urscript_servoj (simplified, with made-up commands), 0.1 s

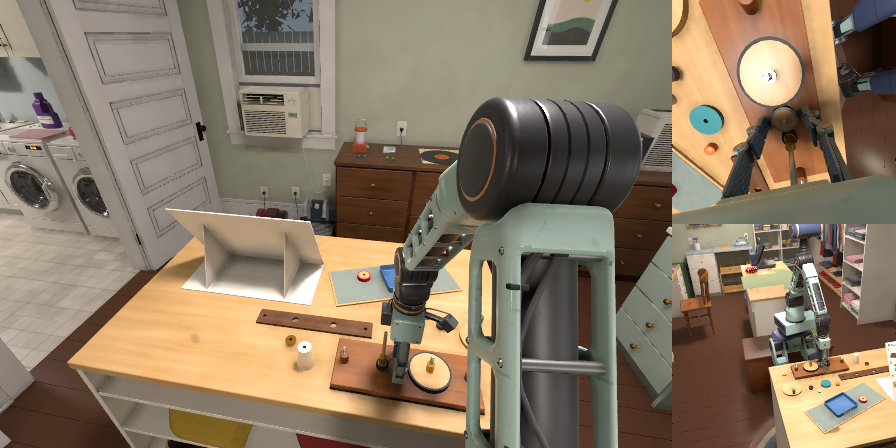R joints 9 28 5 119 -4 34 101, 446 -31 47, -1 1 -100, -98 22 1, 58. Torso joints 385. Base. Camera 10 131 685, 85 -4 -52, -4 -100 0
servoj([0.1543, 0.4923, 0.0891, 2.0731, -0.0669, 0.5860, 1.7701])
rq_move(148)
set_torso([0.385])
set_base([0.000, 0.000, 0.0000])

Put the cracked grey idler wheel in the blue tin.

servoj([0.1543, 0.4931, 0.0891, 2.0716, -0.0669, 0.5868, 1.7699])
rq_move(198)
